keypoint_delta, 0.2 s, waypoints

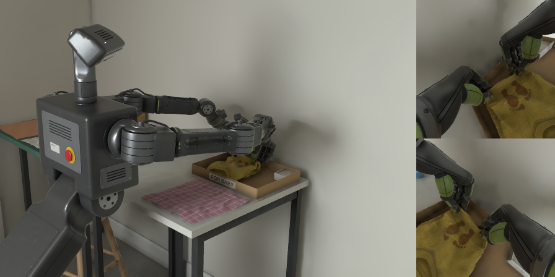R 190 701 1887, -23 96 15, 48 -2 88, 0, tips 15 38 125, 24 51 126, 4 53 127, -13 48 122, -28 49 109. L 127 700 1960, 14 97 -20, -88 4 -46, 1, tips 18 -36 125, 21 -53 126, 3 -52 126, -13 -47 122, -28 -49 109. Base. Camera 753, 1 31 95, 100 -2 0

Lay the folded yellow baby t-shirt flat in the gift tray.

R503504502502500500502500500t503524490i495487494m500491495r500500500l500501500 L502504504504500502496500498t500473490i498514495m501508496r500500500l500499500 B500501500
